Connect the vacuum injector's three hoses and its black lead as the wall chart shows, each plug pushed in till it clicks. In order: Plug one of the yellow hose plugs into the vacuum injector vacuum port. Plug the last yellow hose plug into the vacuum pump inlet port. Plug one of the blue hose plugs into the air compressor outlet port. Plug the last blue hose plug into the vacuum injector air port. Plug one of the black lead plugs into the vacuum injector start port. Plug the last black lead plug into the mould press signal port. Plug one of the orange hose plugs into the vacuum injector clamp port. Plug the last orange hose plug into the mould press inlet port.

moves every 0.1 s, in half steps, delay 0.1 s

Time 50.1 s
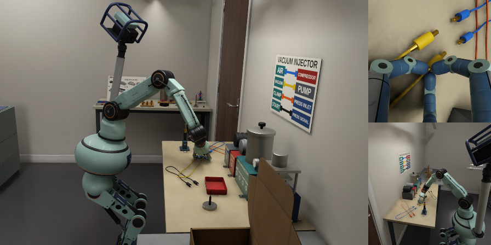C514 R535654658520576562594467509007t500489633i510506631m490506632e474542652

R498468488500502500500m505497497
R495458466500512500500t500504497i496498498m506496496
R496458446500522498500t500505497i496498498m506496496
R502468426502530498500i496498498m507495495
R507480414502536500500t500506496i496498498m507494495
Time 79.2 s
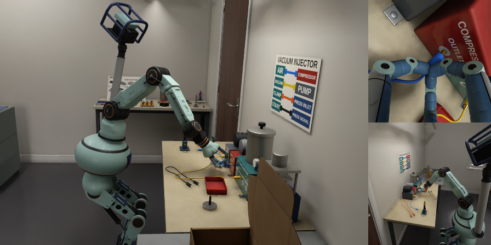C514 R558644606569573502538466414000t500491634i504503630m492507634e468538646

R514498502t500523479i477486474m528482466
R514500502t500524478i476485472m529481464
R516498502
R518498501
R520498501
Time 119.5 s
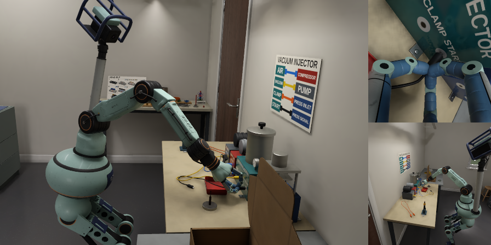C514 R565644541572569503538464415000t500491633i504503630m492506634e462548579

R520498501
R520500503
Ri476486472m529482466
R516498502
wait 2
R508500500t500521481i479487476m527483470
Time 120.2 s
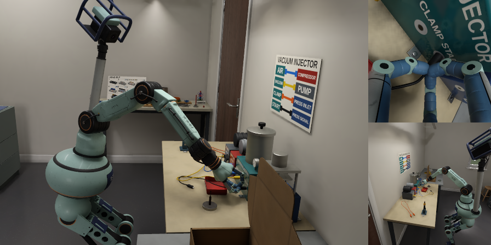C514 R566644542572569503538464415000t500491633i504503630m492506634e463549579

R500500500t500510490i490494489m515490484
R500500500t500496498i506503500m499499496
Rt500491500i512506502m493503499
R498500500t500490500m491504499
R494496500t500493501i508505503m492504501
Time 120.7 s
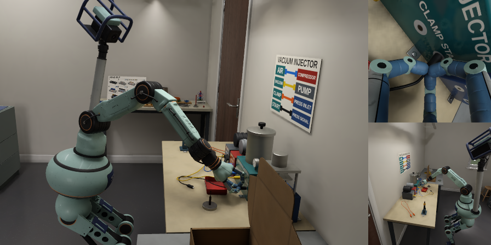C514 R566644542572569503538464415010t500485632i510505630m489507631e462548579

R484482498t500498500m497501501
R468466501500502502500
R450456509502510508500t500501500
R439456522502522512500
R431468532500528516500
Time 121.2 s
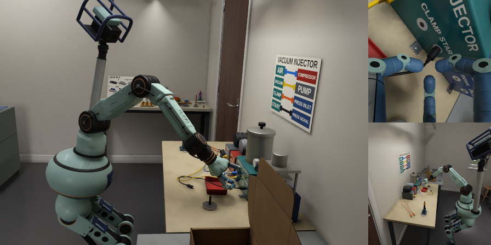C514 R557636542570571500535466413020t500482632i515509632m484509633e455536584

R427482540501530518500
R427490542500530516500
R427494544498532512500
R427498542498534508500
R427504542498534506500
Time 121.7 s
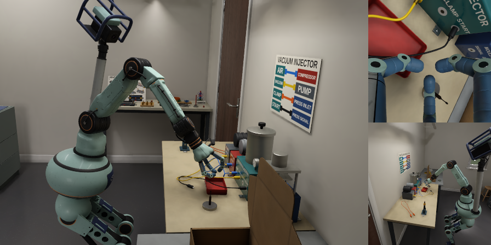C514 R539631551559579483515469406020t500482632i515509632m484509633e447523596

R427510542496536506500
R425516544496536502500
R421522546496534498500
R419526544498530494500
R427534540500528494500
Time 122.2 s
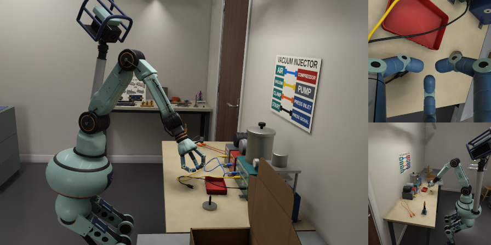C514 R517634564549578461482466408020t500482632i515509632m484509633e437514608

R441542532500524494500
R463544519500516494500
R480538507500508496500
R492522502500504498500
hold
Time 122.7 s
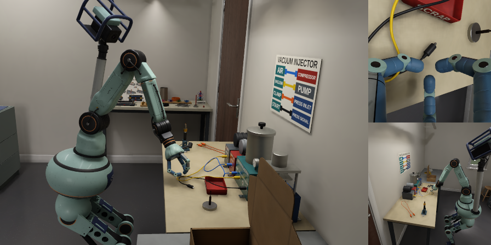C514 R506643569546576454466467412020t500482632i515509632m484509633e441516610

hold
hold
R508510492500498500500
R516520484
R519526477500496500500
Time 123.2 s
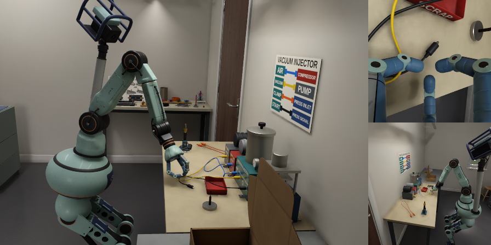C514 R506645569547576454466467412020t500482632i515509632m484509633e443517609

R519528479
R516528484
R514524488
R510520492
R506514494500498498500
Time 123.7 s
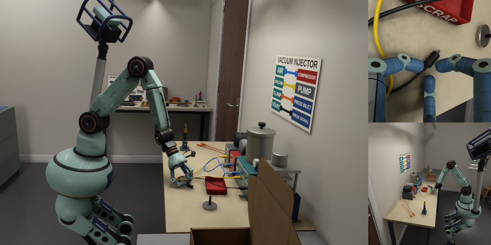C514 R511652564547576455468467411020t500482632i515509632m484509633e450524605

R502508496
hold
hold
Rt500504500i496497500m504497500
hold
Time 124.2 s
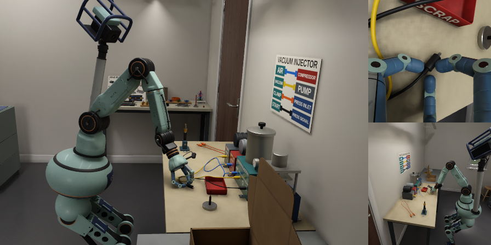C514 R511653564548576456468468411019t500482632i515509632m485509632e451525604

R502508498i496497500
Rt500504501i496498500m504497500
Ri496498500
Rt500498501i499500500m503497501
R500506498t500503498i494496496m505496496
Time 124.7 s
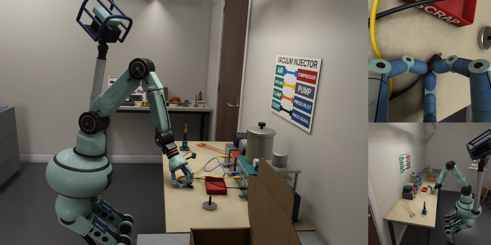C514 R511653564548575455468468411010t500487633i512507634m490507633e452525604

Rm505496496
hold
hold
hold
hold
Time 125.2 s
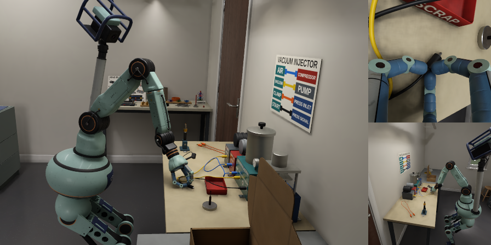C514 R511654563548575455468468411007t500488632i510506631m491506633e452525604

hold
hold
hold
R500500500
R500490500500500502500
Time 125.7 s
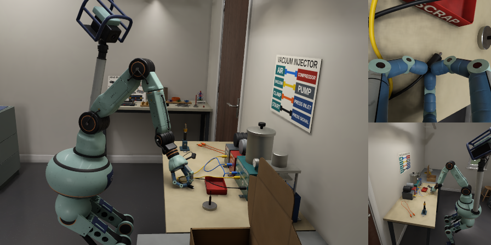C514 R511653563548575455468468411006t500488632i509505631m491506633e451525604

R496476502
R502458496498496504500t500504498i496498498m505497496
R514446484498490506500t500504498i497498498m505496496
R533446465498484508500i496498498m506496495
R552454444500480508500t500505497i496498498m507495495
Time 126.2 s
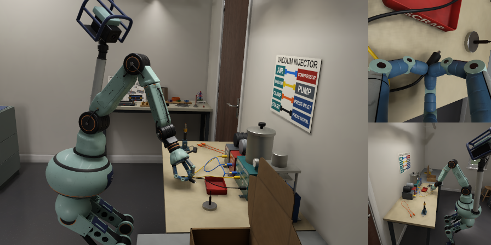C514 R513644561548577457474465410002t500489632i506503629m492506632e445520605

R556466442500480508500t500506497i495498498
R543478457500484506500t500506496i495498497m508494494
R531484469502486502500t500507496i494497496m509493493
R529486473502486502500t500508495i493496495m510493492
R527488471500488502500m511492492
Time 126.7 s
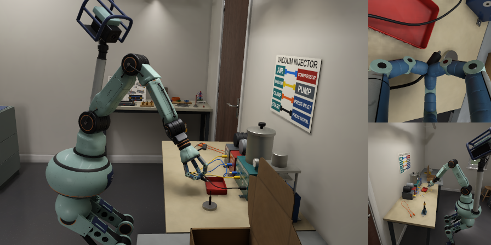C514 R525637549550580466491465407002t500489632i505502630m492506632e444520600

R537484461500484502500t500509494i492496494m512492490
R556478444504474500500i491495494m513491490
R568480432504468496500t500510493i490495493m513491489
R576490426504466492500t500511492i490495492m514490488
R576508428504464492500t500512492i489494491m515490487
